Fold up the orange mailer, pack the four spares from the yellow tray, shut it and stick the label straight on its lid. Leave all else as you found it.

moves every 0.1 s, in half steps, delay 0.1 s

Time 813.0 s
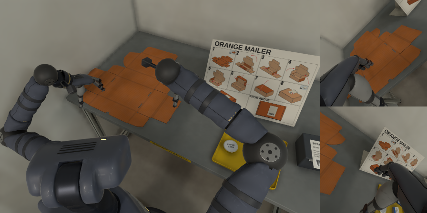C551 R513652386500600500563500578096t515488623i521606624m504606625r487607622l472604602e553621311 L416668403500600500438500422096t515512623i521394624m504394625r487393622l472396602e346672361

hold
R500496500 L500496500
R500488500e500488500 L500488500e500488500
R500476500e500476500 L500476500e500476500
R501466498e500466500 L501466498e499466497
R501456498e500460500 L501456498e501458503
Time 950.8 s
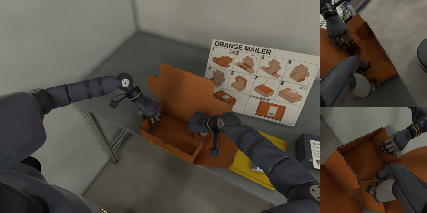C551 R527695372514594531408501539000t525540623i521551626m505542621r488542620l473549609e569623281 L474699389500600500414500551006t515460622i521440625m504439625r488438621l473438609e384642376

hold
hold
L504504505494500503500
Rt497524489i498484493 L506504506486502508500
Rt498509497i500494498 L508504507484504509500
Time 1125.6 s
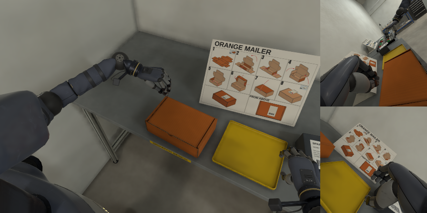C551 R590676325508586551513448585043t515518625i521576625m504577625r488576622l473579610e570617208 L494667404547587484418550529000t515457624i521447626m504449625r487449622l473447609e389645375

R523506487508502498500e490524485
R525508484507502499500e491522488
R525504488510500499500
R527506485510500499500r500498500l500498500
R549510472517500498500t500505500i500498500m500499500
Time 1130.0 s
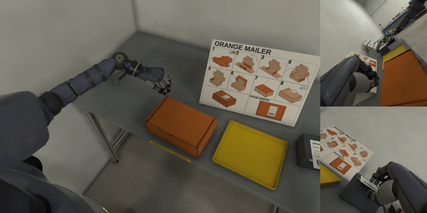C551 R629688327512557581509418557021t515531624i521567625m504567625r488566622l473568610e566651230 L494667404547587484418550529000t514457625i521447626m504449625r487449622l473447609e389645375

Rt499500500i500499500m500501500
Rt500505499i500498500m500501500 Lt501497499
Rt500501500i500501500m500500501
Rt501504499i500497500m500497500
Rt501507498i500495499m500496499
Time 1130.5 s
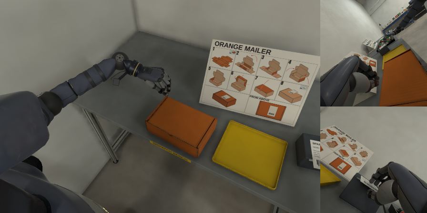C551 R629688327512557581509418557016t515533624i521564625m504565626r488563622l473565610e566651230 L494667404547587484418550529000t514457625i521447626m504449625r487449622l473447609e389645375

Rt500499500i499500500m500499499r500497500l500497500
Rt500502500i500499500m500499500r500496500l500496500
Rt499498502i500498501m500496501
hold
Rt500499500i500499500m501500500
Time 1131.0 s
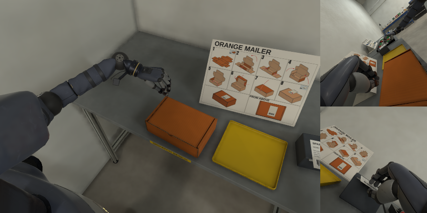C551 R629688327512557581509418557010t515536624i521560626m504561625r488560622l473561610e566651230 L494667404547587484418550529000t514457625i521447626m504449625r487449622l473447609e389645375

Ri500499500m500498500
Rt500503500i500496500m500497500r500497500l500497500
Ri500495500m500495500r500495500l500494500
Rt500503501i500494500m500494500r500494500
Rt500505500i500494500m500494500r500494500l500494500
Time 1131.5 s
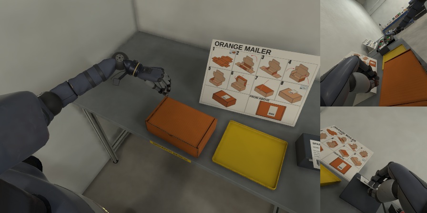C551 R629688327512557581509418557004t515537625i521556626m504557626r488556622l473557610e566651230 L494667404547587484418550529000t514457625i521447626m504449625r487449622l473447609e389645375

Rt500502499i500498499m500499499r500495500
Rt500507497i500497498m500499498r500496500l500496500
Rt501511496i500495497m500498498
Rt501514495i500495497m500498499r500498499
Ri500496497r500497499 Lt501496499
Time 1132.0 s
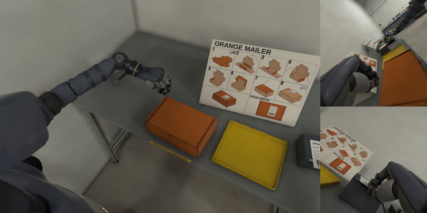C551 R629688327512557581509418557001t515537625i521552626m504554625r488551622l473551610e566651230 L494667404547587484418550529000t514457625i521447626m504449625r487449622l473447609e389645375

hold
Rt501511496i499494496m500498499
Lt501497499
R500504500t501510497i499494498r501496498
R500494500
R500480500 L500500500
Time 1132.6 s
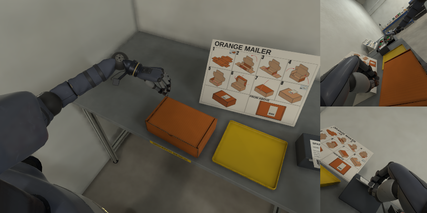C551 R629687327513557581508418556000t515540624i521554625m504554625r487551623l473551610e566651230 L493667403547587484418550529000t515457625i521447626m504449625r487449622l473447609e389645375

R500460500
R501444498
R499434497
R499432497t501506498i500494498m500497499
R500436500
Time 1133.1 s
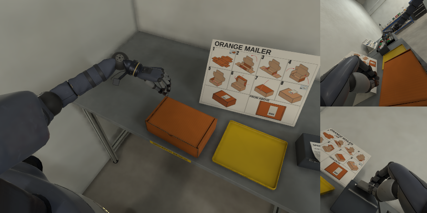C551 R629677327512558581509418557000t515542623i521553625m504554625r488547621l473551610e568646225 L493667404547587484418550529000t515457625i521447626m504449625r487449622l473447609e389645375

R500438500
R500456500
R500482500
hold
hold
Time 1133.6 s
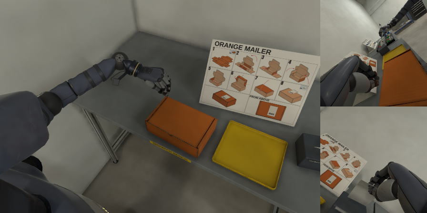C551 R629664327512558581509418557000t515542623i522553625m504553625r488547621l473551610e570639220 L493667403547587484418550529000t515457625i521447626m504449625r487449622l473447609e389645375

hold
hold
hold
Rt502507498m501496498r500501500
hold
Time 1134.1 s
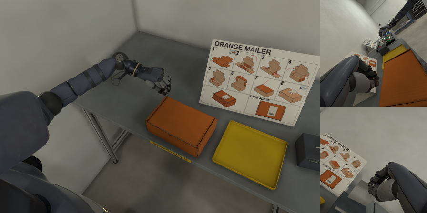C551 R629664327512557581509418557000t515542623i522553625m504553625r488547621l473551610e570639220 L493667403547587484418550529000t515457625i521447626m504449625r487449622l473447609e389645375

hold
Ri499493497l500499500
hold
hold
hold
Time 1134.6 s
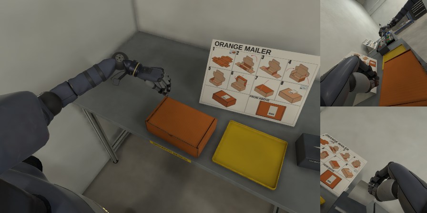C551 R629664327512558581509418557000t515541624i521552625m504553625r488548621l473550610e570639220 L493667404547587484418550529000t515457625i521447626m504449625r487449622l473447609e389645375

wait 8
Ri499494498m500495497 Lt501496499
hold
hold
hold
Lt501497499
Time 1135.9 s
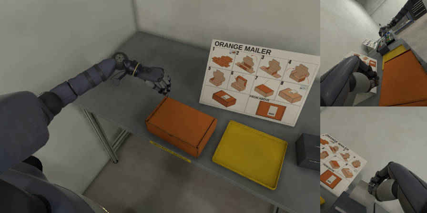C551 R629664327512557581509418557000t515541624i521553625m504552624r488548621l473550610e570639220 L494667404547587484418550529000t515457625i521447626m504449625r487449622l473447609e389645375

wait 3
R474494511500502500500
R445490522500504500500
R425488529500506500500
R418486533500506500500
R416486536500506500500
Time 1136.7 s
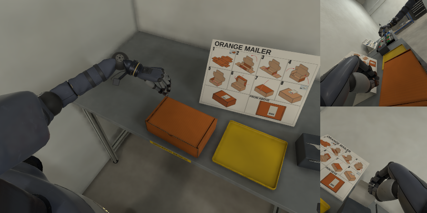C551 R620663331514558580510418557000t515541624i521553625m504552624r488548621l473550610e568639216 L494667403547587484418550529000t515457625i521447626m504449625r487449622l473447609e389645375

R416486536
R417488534500504500500
R417490534500506500500
R415492533500506500500
R414494535503506499500
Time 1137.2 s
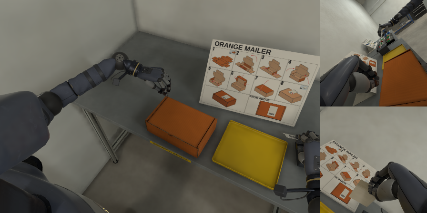C551 R598660340518558579513419556000t515541624i521553625m504552624r488548621l473550610e562648213 L494667404547587484418550529000t515457625i521447626m504449625r487449622l473447609e389645375

R416498536503506499500
R416500536500506500500
R416500536500506500500
R414502535500506500500
R414502535500506500500e448558544
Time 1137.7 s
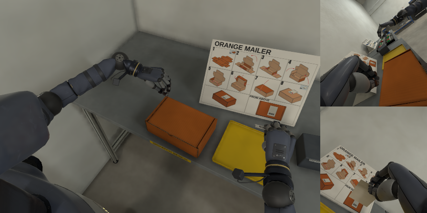C551 R576659350523557578516418555000t515541624i521553625m504552624r488548621l473550610e551667221 L494667404547587484418550529000t515457625i521447626m504449625r487449622l473447609e389645375

R415502533500504500500
R417502534500504500500
R416502536500506500500
R416500536500506500500
R414500535500506500500
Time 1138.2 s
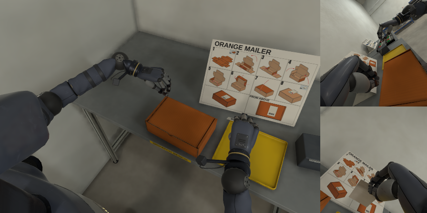C551 R554660359528558577519418554000t515541624i521553625m504552624r488548621l473550610e535681234 L494667403547587484418550529000t515457625i521447626m504449625r487449622l473447609e389645375

R414502535500506500500
R414502535500506500500e416528549
R415502533500506500500e439516544
R417502534e463506542
R419504535500504500500e476502544
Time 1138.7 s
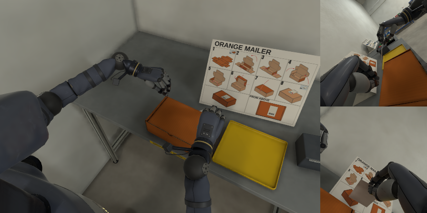C551 R531660369532557575522418553000t515541624i521553625m504552624r488548621l473550610e515690248 L493667404547587484418550529000t515457625i521447626m504449625r487449622l473447609e389645375

R422504534500506500500e479498546
R429502529e484496541
R444500524500502500500e490496535
R468500512500502500500e496498520
Re501498507
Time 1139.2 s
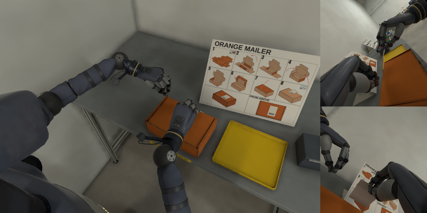C551 R512661377535557574524418552000t515541624i521553625m504552624r488548621l473550610e509689259 L493667404547587484418550529000t515457625i521447626m504449625r487449622l473447609e389645375

hold
hold
hold
hold
hold
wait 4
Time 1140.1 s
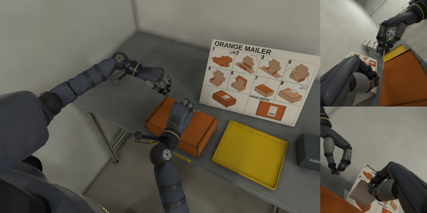C551 R511661378535557574524418552000t515541624i521553625m504552624r488548621l473550610e509689260 L493667404547587484418550529000t515457625i521447626m504449625r487449622l473447609e389645375

hold
hold
hold
hold
hold
hold
L500500500
Rt500507497i500493497m500496498
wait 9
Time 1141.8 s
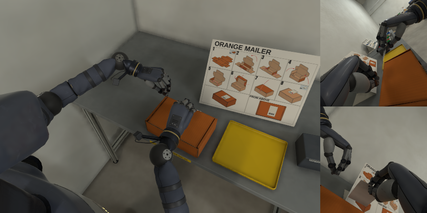C551 R511661378535557574525418552000t515541623i522552625m504552624r488548621l473550610e509689260 L493667404547587484418550529000t515457625i521447626m504449625r487449622l473447609e389645375

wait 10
R499510497503496504500e512500491
R499522497503494506500t501508498i499494498e525500484
R502528496503494506500e531496485
R501528498e532494488
R497528496503500499500e525496488
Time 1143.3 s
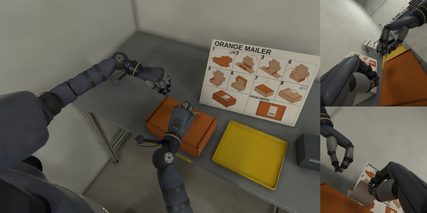C551 R511665377531557576526418551000t515541624i521552625m504552624r488548621l473550610e513689257 L493667404547587484418550529000t515457625i521447626m504449625r487449622l473447609e389645375

R493528492504500497500e515500485
R493526487505500496500e509500480
R490526485505500496500e506500481 L504500497
R490526485506500497500e500502479 L518504487498500499500
R492526486506500497500 L534508475
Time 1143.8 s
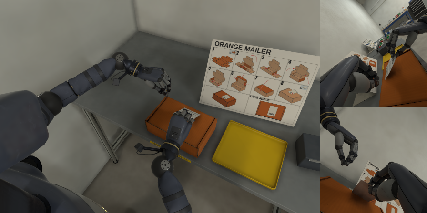C551 R509672374532553578523415548000t515541624i521553625m504552624r488548621l473550610e517688253 L494667403548587484418550529000t515457625i521447626m504449625r487449622l473447609e389645375

R493524487505500496500 L544510470499500497500t500499499i500501499m500499500r500499500l500499500
R492526486505500496500 L547512469t500502499i500499499m500497500r500497500l500497500
R491526488506500497500 L548512467499500497500t500506500i500495500m500495500r500494500l500495500
R492528489506500497500 L548512467499500497500t501505500i500497500r500496500
R494524490505500496500 L547516469499498497500m500497500r500497500l500496500
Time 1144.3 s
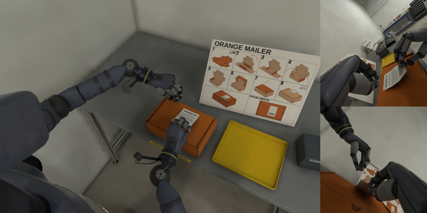C551 R507679371534548581520412543000t515541624i521553625m504552624r488548621l473550610e516689248 L506670395549585483420552528001t514461624i521444626m504446625r487445622l473443609e395648374

R495520493504500497500 L546522471e525510496
R497512496 L541526472r500499500e526510494
L537526475e527512492
L529526480e523512492
L522520485
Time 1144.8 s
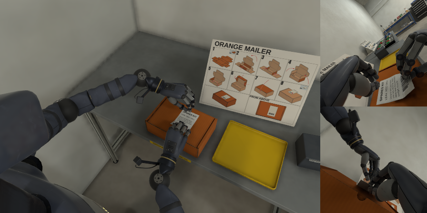C551 R506682370535545582519411541000t515541624i521552625m504552624r488548621l473550610e516689246 L517677388550585483420553528004t515463624i521444626m504444625r487443622l473440609e403652372

L513512493
L505504496
hold
hold
L499508502
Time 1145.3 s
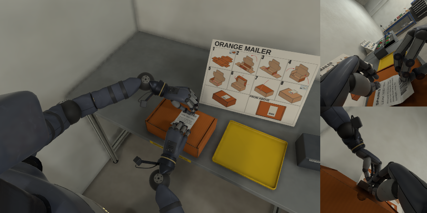C551 R506682370535545582519411541000t515541624i521552625m504552624r488548621l473550610e516689246 L519679386550585483420553528004t515463624i521444626m504444625r487443622l473440609e405653371

L501514503
L501518503
L501518503
L501518503
L502514501
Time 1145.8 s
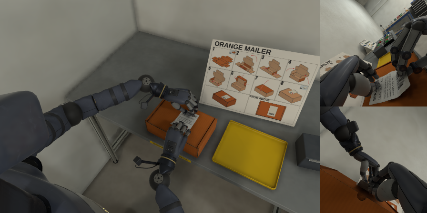C551 R506682370535545582519411541000t515541624i521552625m504552624r488548621l473550610e515689246 L519683387550585483420553528004t515462624i521444626m504444625r487443622l473440609e406655370

L500510500
Lt499503501
Lt499505502
hold
Lt499506502
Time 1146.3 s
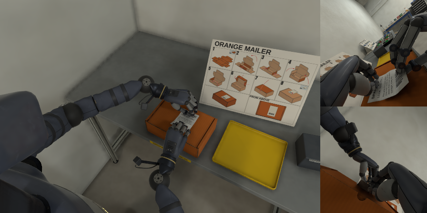C551 R506682370535545582519411541000t515541624i521553625m504552624r488548621l473550610e516689246 L519683387550585483420553528001t515459623i521444626m504444625r487443622l473440609e407655370

L502510501t499507502
L502516501t499508502
L501518498t499509502
L501518498t498510502
L503518499t498512503
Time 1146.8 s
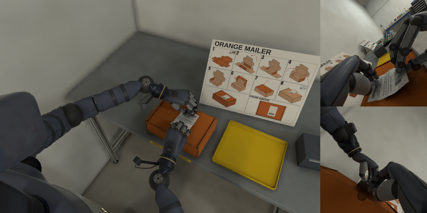C551 R506682370535545582519411541000t515541624i521552625m504552624r488548621l473550610e516689246 L519684387551585483420553528000t516458623i521444626m504444625r487443622l473440609e407655369

Lt498513503
Lt498514503
Lt498515504
Rt502506498i499494498m500497499 Lt497516504
R502496501t501502499i500498499m500499499 L504520497t497517504
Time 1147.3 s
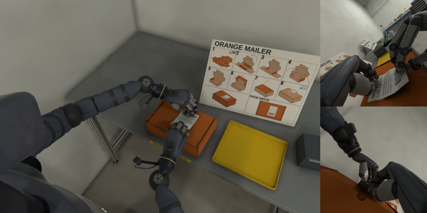C551 R506682370535545582519411541000t515541624i521552625m504552624r488548621l473550610e516689246 L519684387551585483420553528000t516458623i521444626m504444625r487443622l473440609e407656369

R504492505t500499500i500501500m500501500r500501500l500501500 Lt497518504
R503492506t500498500i500503500m500502500r500503500l500503500 L503522499t497519503
R506492506t500499500i500501500m500501500r500501500l500501500
R506490506t500499500i500502500m500502500r500502500l500502500 Lt497520503
R506492506t500494500i500507500m500507500r500508500l499508500 Lt497521504
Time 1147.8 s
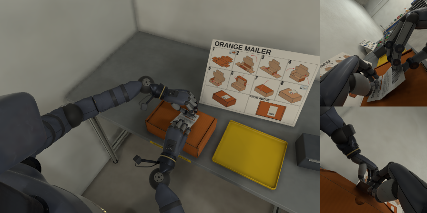C551 R506680371535545582519411541000t515539624i521554625m504553624r488550621l473552610e516689246 L519684387551584483420554528001t515459623i521444626m504444625r487443622l473440609e407656369

R504496505t500488500i500511500m500511501r500514501l500516500 Lt497522504
R503498504t500486500l500513500 L502524501
R499500497t500489499m500506501r500509501l500509500 Lt497523504
R496502491t500493499
R492502486t500498499 Lt496524504
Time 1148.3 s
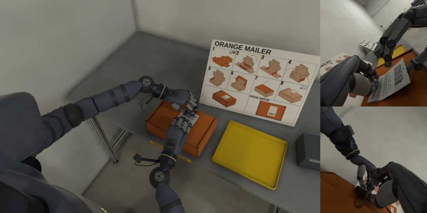C551 R506679371535545582519411541026t515523624i521565625m504565625r488565622l473567610e515689247 L519684387551584483420554528001t516460623i521444626m504444625r487443622l473440609e407656369

R489500483 Lt495525504
R487500482t501502500
R486500483t501504500 Lt492525504
R485500485t502504500
R488502484t502505500 L499524502t491525503
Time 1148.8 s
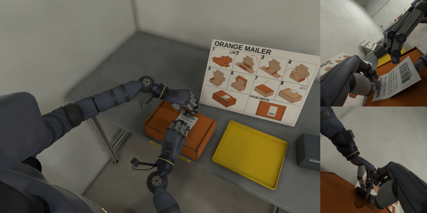C551 R504679367535545582519411541027t514523624i521565625m504565625r488566622l472568610e515690244 L520683387551584483420554527003t518461624i521444626m504444625r487443622l473440609e407656369

R489502487 L500524500502500501500
R493500492t502504500 Lt490526502
Rt502504499
Rt500502500 L499524502t491525502
Rt499500500
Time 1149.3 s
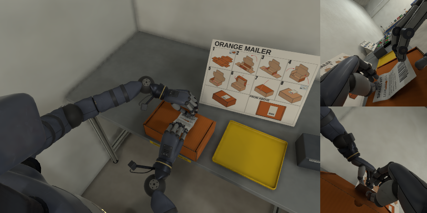C551 R502679364535545582519411541021t516529624i521565625m504565625r488566622l472568610e514690242 L520683386551584483421554528004t515462624i521444626m504444625r487443622l473440609e407656369

hold
hold
R502504505 L499526506
R504504509 Lt494524503
R504504509
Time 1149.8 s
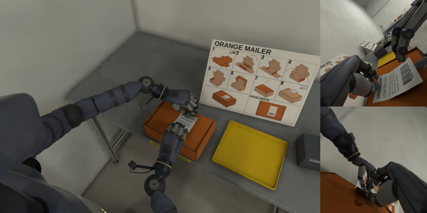C551 R502679365535545582519411541022t515528624i521565625m504565625r488566622l472568610e514690242 L520683386551584483421554528004t514462624i521444626m504444625r487443622l473440609e407656369

hold
Lt494524503
hold
Lt495524503
R501504503
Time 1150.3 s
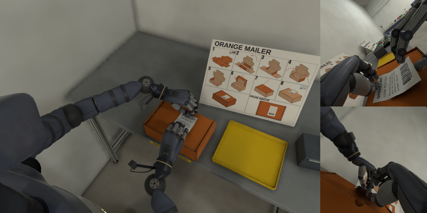C551 R503679365535545582519411541022t515528624i521565625m504565625r488566622l472568610e514690242 L520683386551584483421554528003t514462624i521444626m504444625r487443622l473440609e407656369

R498504499
R497504496
R498502495
R498504495
R497504496
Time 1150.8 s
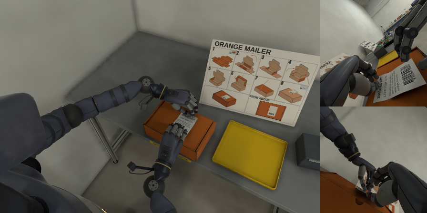C551 R502679364535545582519411541022t515528624i521565625m504565625r488566622l472568610e514690241 L520683386551584483421554528003t515462624i521444626m504444625r487443622l473440609e407656369

R498504499 L500526504
R501502503
Lt495524503
Lt495524502
R501502503
R494504490
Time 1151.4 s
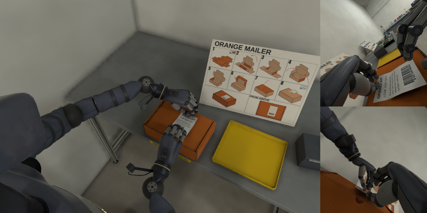C551 R501679363535545582519411541022t515528624i521565625m504565625r488566622l472568610e513690240 L520683386551584483421554528003t515462624i521444626m504444625r487443622l473440609e407656369

R484504475r500499500l500499500 Lt495524503
R479508468t500504499i500497499m500499500
R478514470497502501500t500502500i500497500m500498500r500497500l500497500
R482526479495506502500i500499500m501500500r500496500l500496500
R486536488492506502500t501505499i500498500m500499500r500495500l500495499
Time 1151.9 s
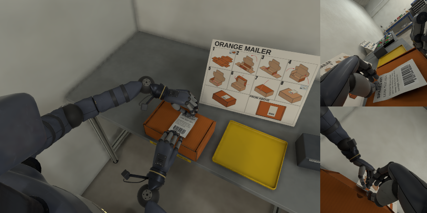C551 R497681356535546582519411541018t515531624i521563625m504565625r488565622l472567610e511690235 L520683386551584483421554528004t515462623i521444626m504444625r487443622l473440609e407656369

R489542494492508502500t500503500i500496500m500496500r500495500l500495499
R492542498492508502500r500494500l500494500 Lt496523504
R498538508492506502500t500501501i500496500m500496500r500494500
R505532516495506502500t500502500i500495500m500496500r500494500l500495500
R512522520t500503500m500496500r500494500l500494500
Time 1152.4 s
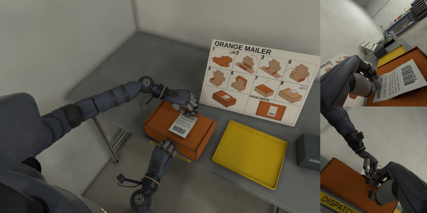C551 R494691354539552576524414546011t515533624i521559625m504560625r488557622l472559609e505691233 L520683386551584483421554528003t515462623i521444626m504444625r487443622l473440609e407656369

R513512518497500501500t500504500i500495500m500495500
R510506515i500495500m500495500 L492524493
Rt500504500i500495500m500496500 L486526481
Rt500504500i500497500m500497501 L479526472
Rt500504500 L475524470t503525504
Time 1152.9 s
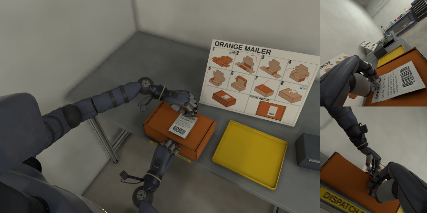C551 R496693357540553575525415547000t515538624i521552626m504552624r488551622l472553609e505691236 L519683385552584484421554528002t509461623i521444626m504444625r487443622l473440609e405656369

Rt500502500m500501501 L474524468t506525505
Rt500505498i500497498m500499499 L477524467t509525505
Ri500497499 L477524467t511525505
L477526467t513524504
L478526465t515524504e471504495
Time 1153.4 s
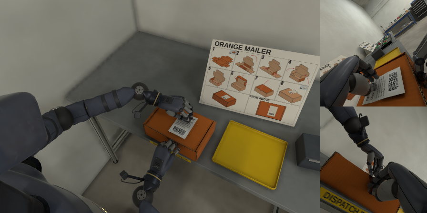C551 R496694357540553575525415547000t515541624i521551625m504549624r488551622l472553609e505691236 L513683378552584485421554528003t506462624i521444626m504444625r487443622l473440609e397658368

L477528462t517524504
L477528462t518525504
L478526465t515525503
L478526465t512525503
L479526468
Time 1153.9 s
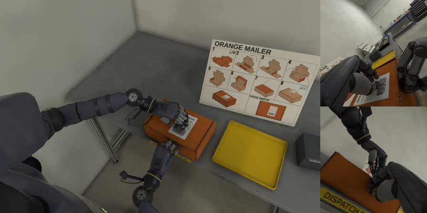C551 R496694357540553575525415547000t515540624i521550625m504549624r488551622l472553609e505691236 L508683370552584484421554528003t518462624i521444626m504444625r487443622l473440609e388658367

L486524476t507525503
L492524486t505525503
Lt504525503
Rm500501501 Lt503525503
L498522495t502525503
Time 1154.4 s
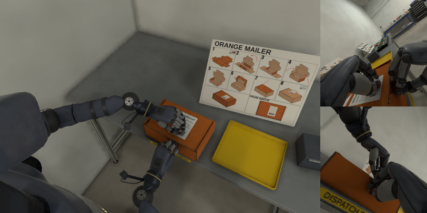C551 R496694357540553575525415547000t515540624i521550625m504549624r488551622l472553609e505691236 L506684366552584484421554528003t519461624i521444626m504444625r487443622l473440609e386658366

L504508500t502526503
L514492508t501525503
L535490528t500523502
L556498551t497516501
L568504563t496509501
